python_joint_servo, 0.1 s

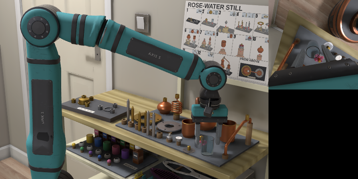R joints 40 -4 115 0 69 -92, 471 -341 55, 0 0 -100, -79 62 0, 56. Camera -443 -1133 598, 58 76 -29, 80 -61 0
arm.servo_j([0.695, -0.071, 2.011, 0.003, 1.200, -1.604])
arm.gripper.move(0.056)

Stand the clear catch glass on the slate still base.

arm.servo_j([0.695, -0.070, 2.010, 0.003, 1.201, -1.604])
arm.gripper.move(0.038)
